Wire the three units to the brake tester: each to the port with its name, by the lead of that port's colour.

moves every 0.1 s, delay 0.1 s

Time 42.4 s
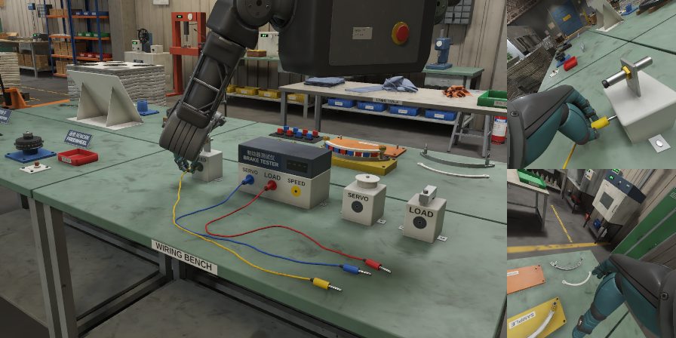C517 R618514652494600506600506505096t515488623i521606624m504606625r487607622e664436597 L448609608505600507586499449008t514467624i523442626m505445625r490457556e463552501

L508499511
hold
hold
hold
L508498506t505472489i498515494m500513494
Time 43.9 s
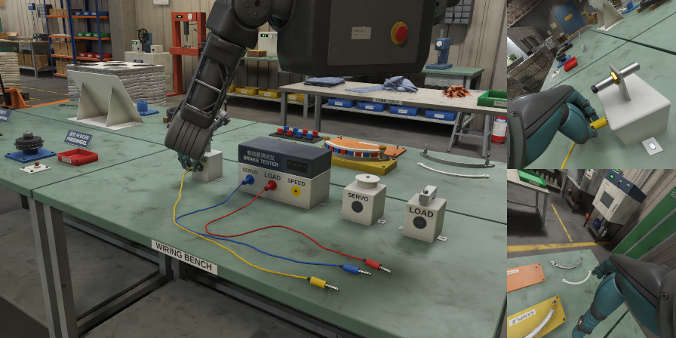C517 R617514651494600506600506505096t515488623i521606624m504606625r487607622e664436597 L451608611503600505587500450006t512464624i524442626m506444626r490457555e466553506

hold
hold
hold
L509497507t510456474i494528487m498526485
L505498504t509459477i494526488m498524486
L502499501t508461480i495524489m498522487
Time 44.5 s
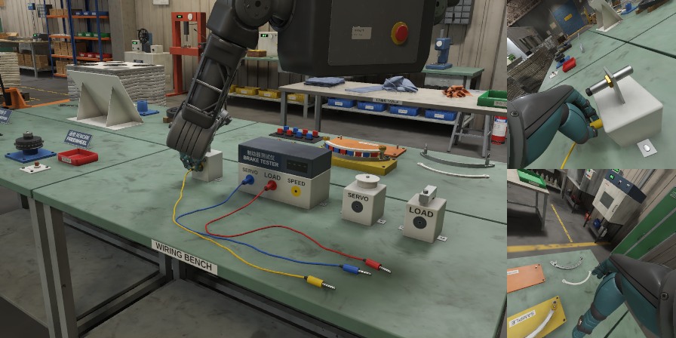C517 R617514651494600506600506505096t515488623i521606624m504606625r487607622e664436597 L451608612503600505586500450006t512464624i524442626m506444626r490457555e466553507

L501499499t507462481i495524490m498521488
L499500498t506464482i495523490
L498500497t506464483i495522491m497520489
Lt506465484
Lt505465484i494521491m497519490
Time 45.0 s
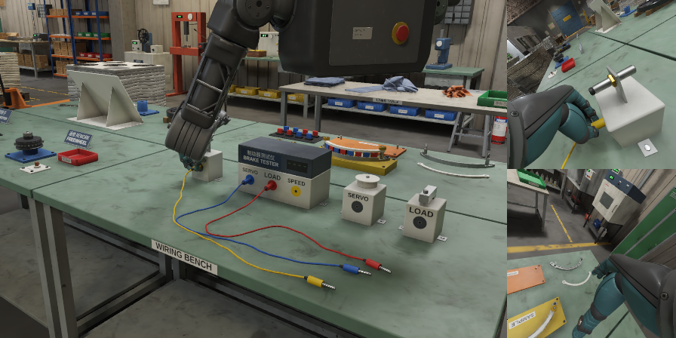C517 R618513652494600506600506505096t515488623i521606624m504606625r487607622e664436597 L451608612505600507586500449007t514465624i526442627m507445626r490457555e465553505

Li489519492
hold
L500501498500500500500
L500501498
hold
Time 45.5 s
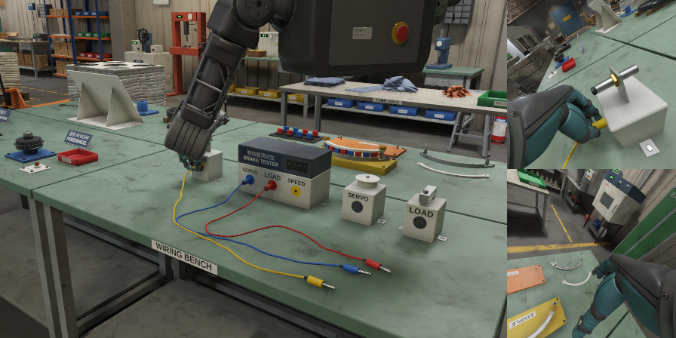C517 R618513652494600506600506505096t515488623i521606624m504606625r487607622e664436597 L450608612505600507586500449007t516467625i530444626m508446626r490457555e465553504

Lt503468486i490516493m497515491r500500501
L500500497t501484494i493505497m498504496r500502505
L499500496t500504499i496491499m500489499r500503507
L496500494t501511500i500486499m503484499r500501505
L495493493501503502500t500513500i500487499m502484499r500501506e490496491
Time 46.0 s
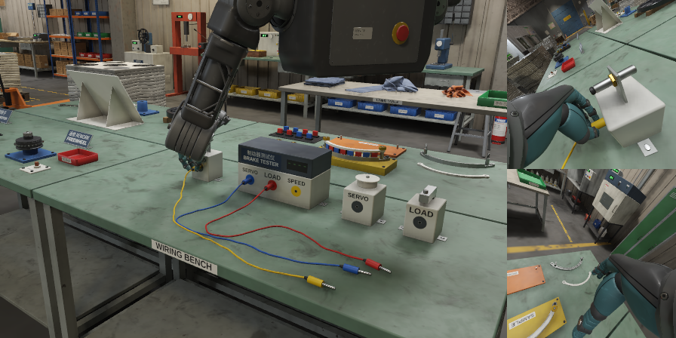C517 R618513652494600506600506505096t515488623i521606624m504606625r487607622e664436597 L451608612505600507586499449010t515466624i525440626m505443626r490459560e465553504

L495481491503508504500i499492499m501491500
L495467485505514507500t500503500i499498500m500498500
L494454478506520510500i499501500
L497447475506524513500
L500444477507526514500e461464457
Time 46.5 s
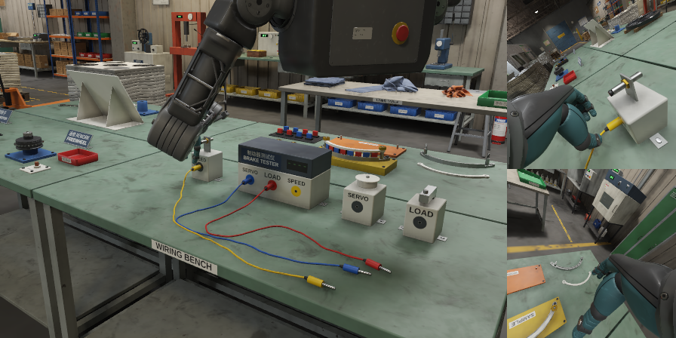C517 R618513652494600506600506505096t515488623i521606624m504606625r487607622e664436597 L448596606498599513575510435034t515478624i524428625m506429625r490460566e456548492

L509447490507527513500
L520452508507528511500
L530459525507527509500
L535465535507526508500
L536469538507525508500
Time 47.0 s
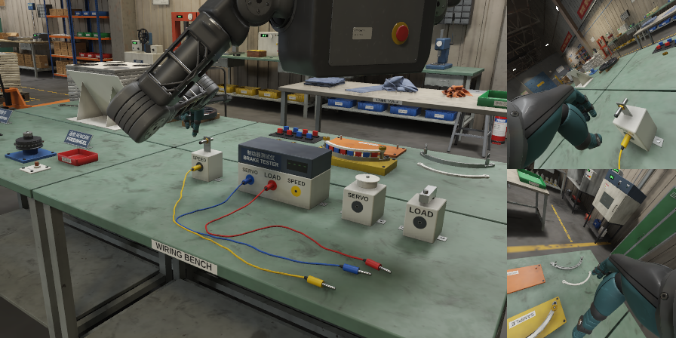C517 R618513652494600506600506505096t515488623i521606624m504606625r487607622e664436597 L454571605487595529534532411033t515477624i524429625m506429625r490460566e441534482

L537470539507524508500
L534471537506523507500
L531474533506521506500
L524479526505517505500
L518486518503512504500
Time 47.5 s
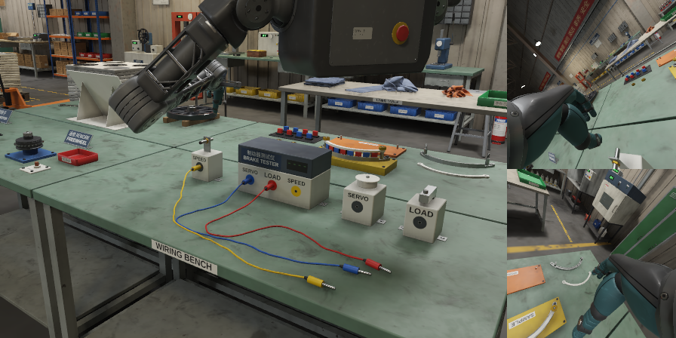C517 R618513652494600506600506505096t515488623i521606624m504606625r487607622e664436597 L472556624490589544491544410033t515477624i524429625m506429625r490460566e437533498

L510491511502507502500e495493514
L504496505
hold
hold
hold
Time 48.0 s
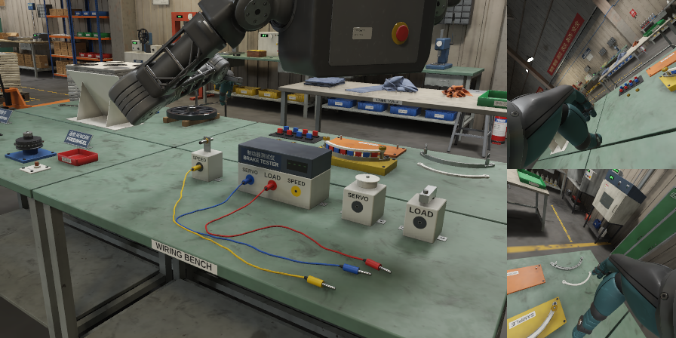C517 R618513652494600506600506505096t515488623i521606624m504606625r487607622e664436597 L477552629492587548479546414033t515477624i524429625m506429625r490460566e436531504

hold
B500499503
B501498509
B502497516
B502495522
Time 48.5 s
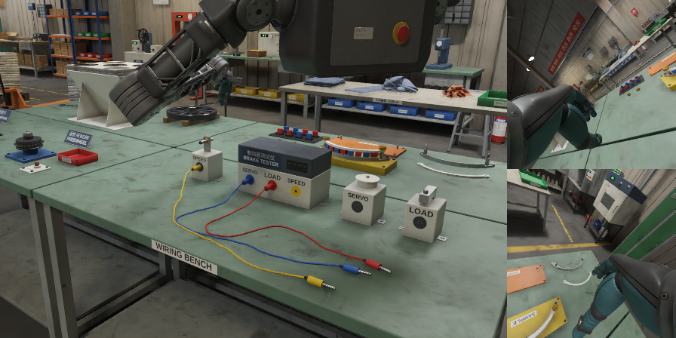C517 R616513653494600506600506506096t515488623i521606624m504606625r487607622e663436598 L476552628492587548481546413033t515477624i524429625m506429625r490460566e436531503

B503493528
B504492535
B505490541
B505488547
B505486552
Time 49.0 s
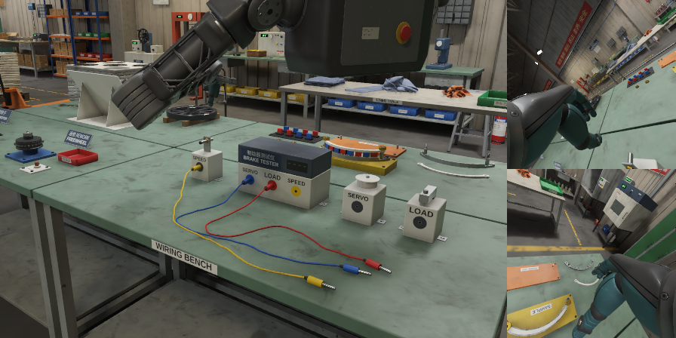C517 R603514662493600505598506518096t515488623i521606624m504606625r487607622e657436612 L466552622486587547491546412033t515477624i524429625m506429625r490460566e441531494

B506484558
B506481563
B505479568
B505477572
B505475576
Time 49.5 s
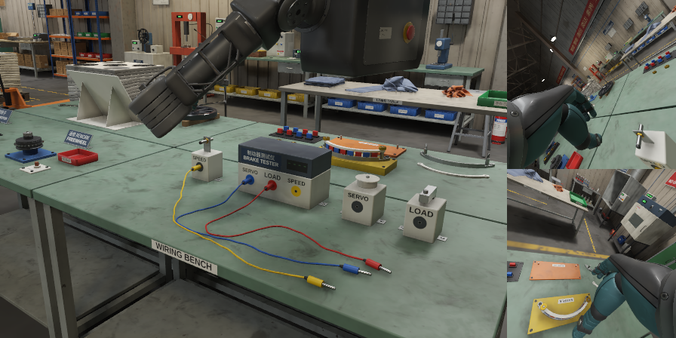C517 R578513676493600504592505538096t515488623i521606624m504606625r487607622e641435638 L453552607476587543510546412033t515477624i524429625m506429625r490460566e454531477

B503472580
B501470583
B500469586
B498468588
B496466590
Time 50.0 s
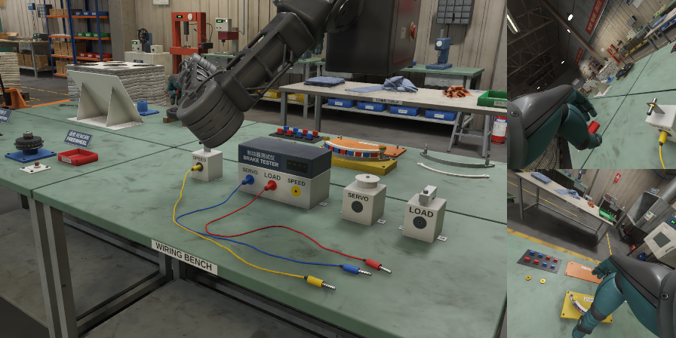C517 R544513685492600501577505563096t515488623i521606624m504606625r487607622e616435666 L444552584465587535535546418033t515477624i524429625m506429625r490460566e481531460

B494465591
B492466592
B489467592
L500500499499500500500 B487467592
B485468592
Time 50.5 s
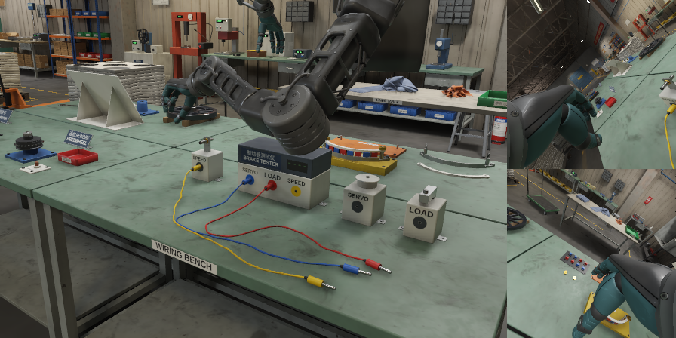C517 R510513683492600499554506584096t515488623i521606624m504606625r487607622e585435688 L447552555456587522559546433033t515477624i524429625m506429625r490460566e521531450

B483470591
B482472590
B482474587
B481477585
B480480582
